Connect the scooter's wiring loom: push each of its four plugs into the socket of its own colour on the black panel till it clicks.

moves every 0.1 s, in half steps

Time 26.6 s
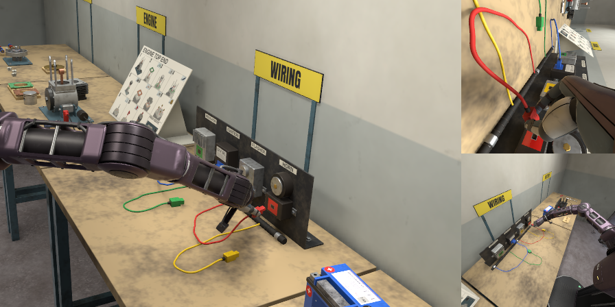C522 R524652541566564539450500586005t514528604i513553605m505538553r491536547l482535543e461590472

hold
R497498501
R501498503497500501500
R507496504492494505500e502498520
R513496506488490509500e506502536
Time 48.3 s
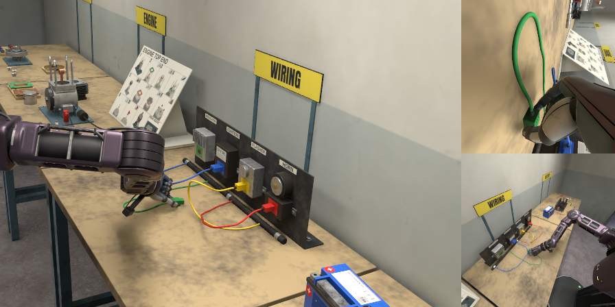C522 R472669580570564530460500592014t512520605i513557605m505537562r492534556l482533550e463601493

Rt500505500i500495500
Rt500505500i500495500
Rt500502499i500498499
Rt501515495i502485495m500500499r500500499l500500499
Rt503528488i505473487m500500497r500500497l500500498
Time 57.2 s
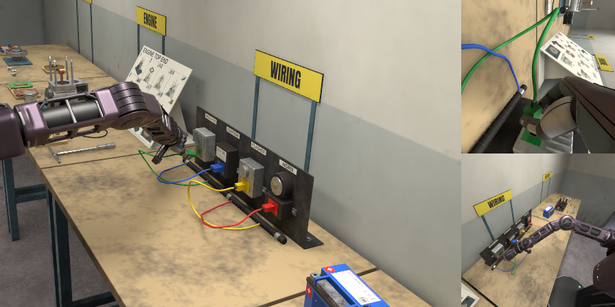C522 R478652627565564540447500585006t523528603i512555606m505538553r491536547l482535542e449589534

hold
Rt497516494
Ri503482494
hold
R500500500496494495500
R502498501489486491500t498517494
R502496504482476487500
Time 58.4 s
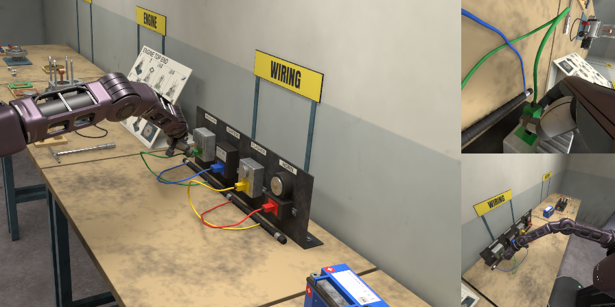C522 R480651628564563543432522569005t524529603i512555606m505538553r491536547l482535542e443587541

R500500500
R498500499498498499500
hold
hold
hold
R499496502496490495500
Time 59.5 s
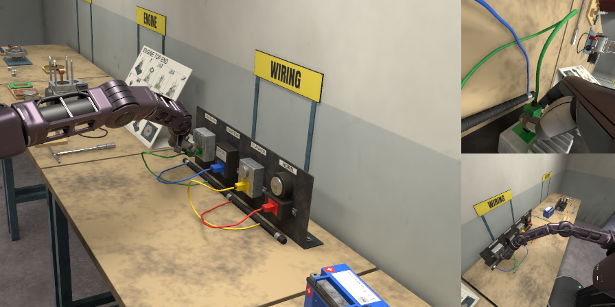C522 R481651629563562547425531559004t525530602i512555606m505538553r491536547l482535542e442591542

R505498503
R505498503
R506500506e497522501
R506498506
R509500505t496514495
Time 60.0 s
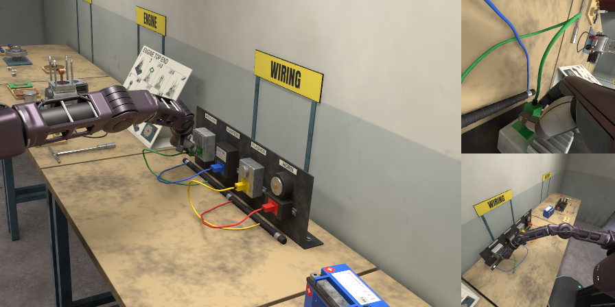C522 R482651630563562547425530559003t527531602i512555606m505538553r491536547l482535542e442595543

R509500505
hold
hold
hold
R504500500503498495500
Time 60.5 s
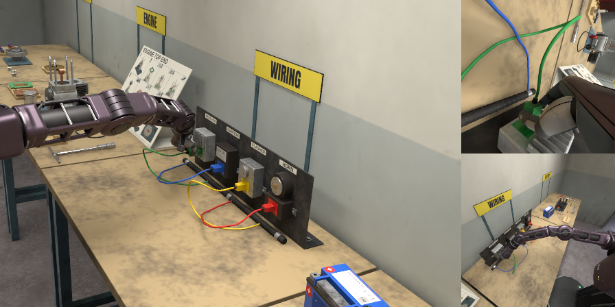C522 R483651630562562547425531559002t528532601i512556606m505538553r491536547l482535542e441597544

R503500499503496490500
R502500497503494488500
R502500497503494488500e518496483
R503500499503494490500
R506498501
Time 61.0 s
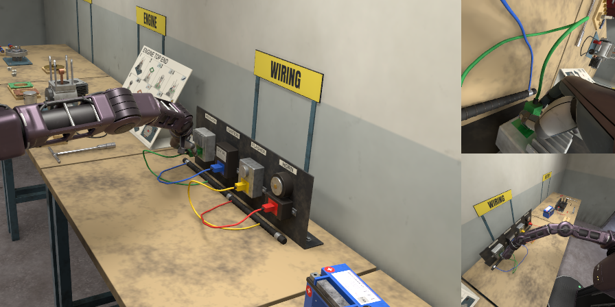C522 R483651630565556551425535556002t528532601i512556606m505538553r491536547l482535542e444595541

R508498502
R511498502t493512496i503481494
R511500502
R512500503
hold
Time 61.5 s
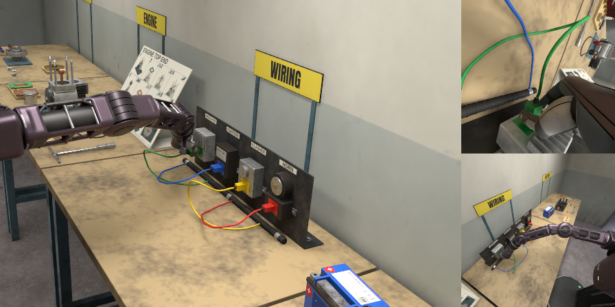C522 R484651630564556552425535556002t528533601i512557606m505538553r491536547l482535542e443596541

hold
hold
R503500502t496506498i501489497
R499498502t501500500i500499500
R497498501t500498500i500502500
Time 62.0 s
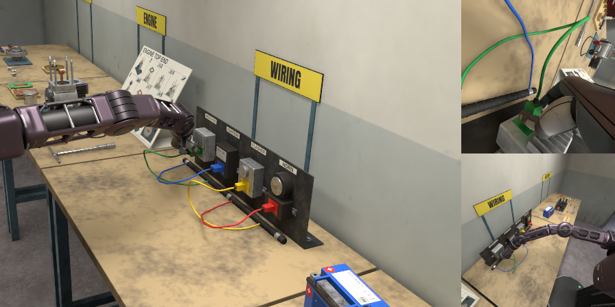C522 R483651630565556552425535556003t529532601i512558606m505538553r491536547l482535542e444596541

R497498501t500496500i500504500
R496500500t495491502i500506500m500500502r500500501l500500501
R494500499503502499500t490487503i501504499m500499505r500497503l500498504
R490500497510508499500t487489503i501501500m500498506r500498505l500499503e522500476
R487502494522514499500t489493502m500499506r500499503l501498505
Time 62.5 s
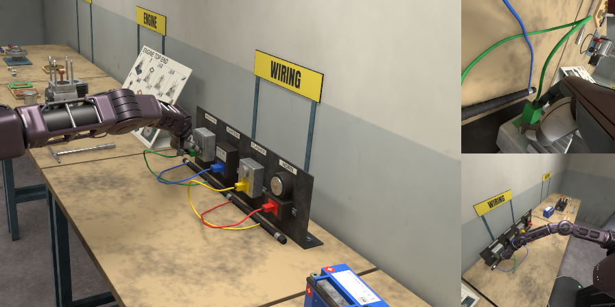C522 R483651630567554551427534560018t519519604i513562606m505536558r491533551l481534545e445595539

R481504493531518500500i500499500m500500505r500500502
R479506492532520501500t496499500r500501503l501499503
R477506491532520501500e508484486
R480506490532520501500r500501503l500500501e510502487
R483506490532520498500r500500502l500500501e511516486
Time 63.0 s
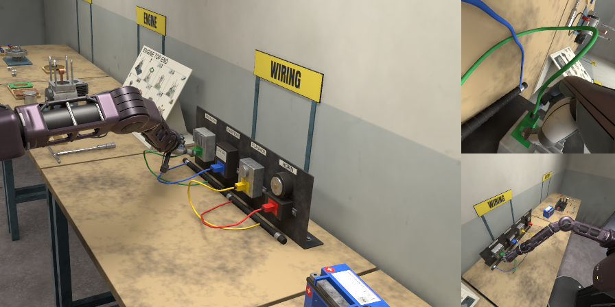C522 R478652628575541552438515577019t513518604i513562605m505537562r492535554l482533549e449592534

R485506491529520499500i500499500e512528484
R485504493526518499500
R490502494523516500500e511542481
R492502498515510498500e508540486
hold
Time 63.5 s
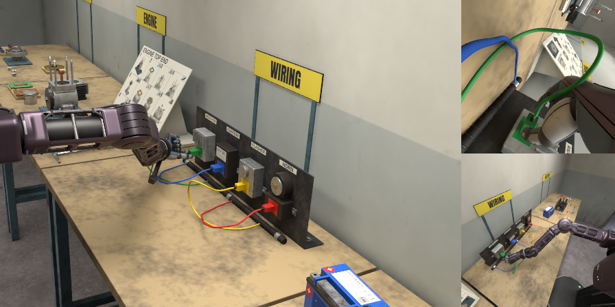C522 R477653626582531549448500586019t513518604i513561605m505537562r492534555l482532550e452600530

R497498501
R497498501500500500500
hold
hold
R496498502t499511500i500489500
R495498504t500510498i501490498
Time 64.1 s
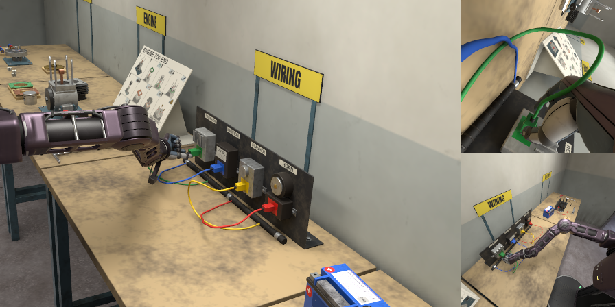C522 R476653627582531549449500586012t513522605i513557606m505537562r492534555l482532550e452600530

Rt500503500i500496500e501510498
R499498502t500503500i500496500
R502498501t500500501i500499501e503514490
Rt500502500i500496500e503516495
Rt500503499i500496499
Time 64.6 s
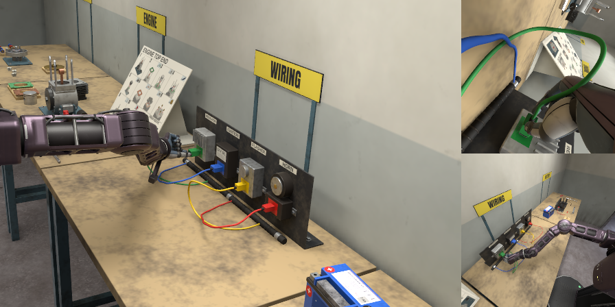C522 R477652627582531549449500586005t513526604i513551605m505537562r492534555l482532550e452603529

R502498501t502518494i503481493m500500499r500500499l500501499
R503498502t500502500i500499500m500500501r500500501l500500501
R505498503t501509497i502491497m500500499r500500499l501500500
R510500503t502522490i504480489m500500497r500500498l501500498
R516500505t501517494i502485493m500500497
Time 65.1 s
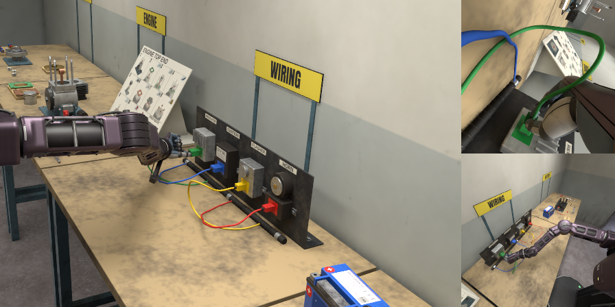C522 R478652627582531549449500586000t514529604i515543603m505537560r492534554l482533549e452604528

R520500505t501515495i502488495m500500497r500500498
R521500508i500491496m500500497r500500498l500500498
R523500509t499513496i496494498r500500498
R526498511t499510497i497498499m500500497r500500498l500500498
R526500511t499507498i499501501r500500498l500501498
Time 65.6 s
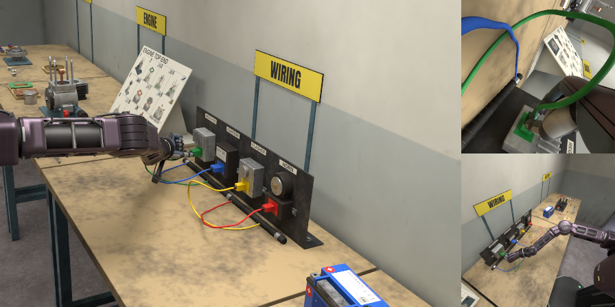C522 R479652627581531549448500586000t514529604i515539602m505537556r492534551l482533546e452605528

R528500512t500506499i500503502m500500498r500500498
R528500512t499504499i499504502r500501498
Rt499504499i499505502m500500501r500501500
Rt499503500m500500502l500500501
Ri499506503m500500503r500500502l500500502
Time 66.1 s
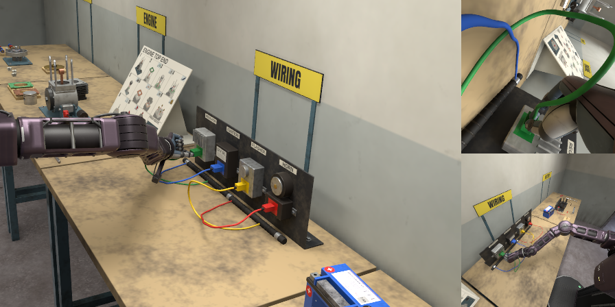C522 R479652627581531549448500586000t514529604i515540602m505537557r492535550l482534545e452605529

Rt500506499i500501502
R523500509t499504499i499504502
R513500506t499493501i498516504m500500502r500500502l500500501
R505500503t499482501i498529504m500500504r500498503l500500501
R500500500t499478500i498532503m500500504l500500501
R493498496t499479500i498532501m500500502r500499503l500500501
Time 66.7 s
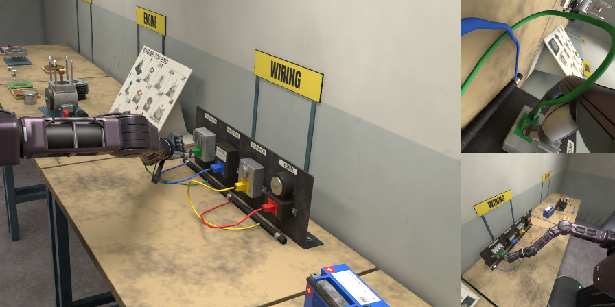C522 R479652627582531549449500586018t513516605i514556605m505537561r492533554l482534547e453604528

R486494496t500490499i499523499m500500501l501499503
R476482490t500497500i500506499
R472466485i500498500l500500501e512476479
R468448483499500502500l500500501
R463434480498500503500
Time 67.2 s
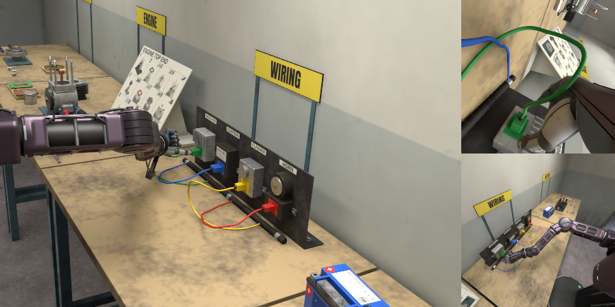C522 R474647625581531549449500586036t513506605i513573605m505537562r492533555l482533550e455600525

R456428476494500510500
R448432473489502519500e504414479
R445438471484502526500
R447448472482502529500
R453456474482502529500
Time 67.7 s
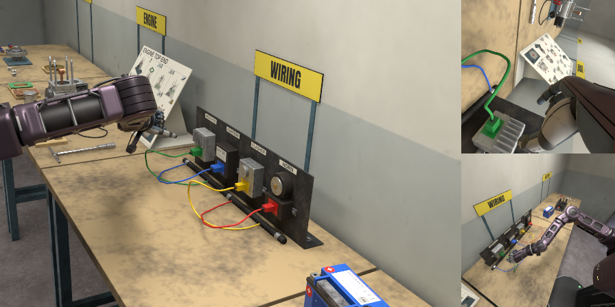C522 R463632618576547545449500586036t513506605i513573605m505537562r492533555l482533550e455579521

R457462479485502528500e484432488
R466468482488502523500e487452490
R475476487490500517500
R484484492494500510500
hold
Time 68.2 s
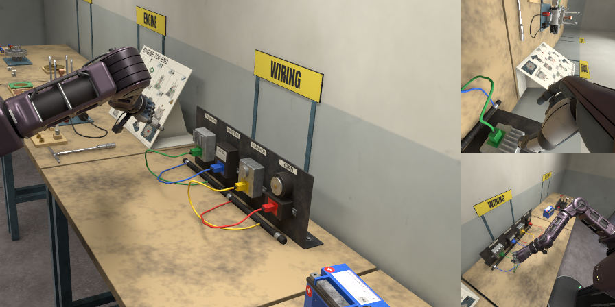C522 R455626614567564539450500587036t513506605i513573605m505537562r492533555l482533550e451567519

R496498500
hold
hold
hold
hold
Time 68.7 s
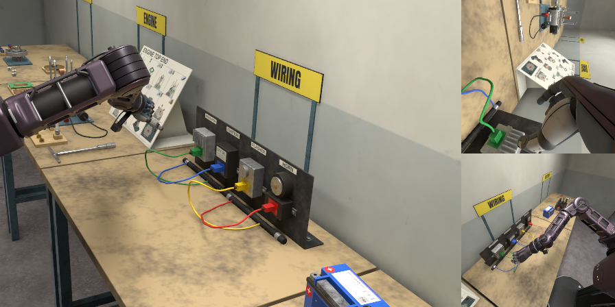C522 R455626614566564538450500587036t513506605i513573605m505537562r492533555l482533550e451567519

hold
hold
hold
hold
hold
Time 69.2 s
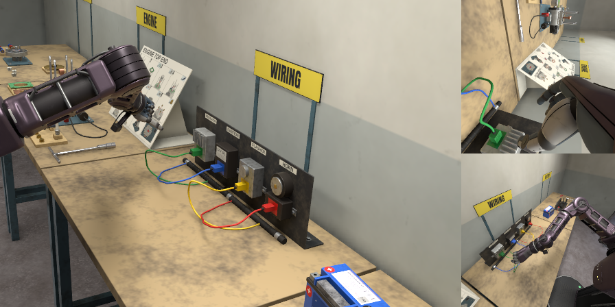C522 R455626614566564538450500587036t513506605i513573605m505537562r492533555l482533550e451567519

done
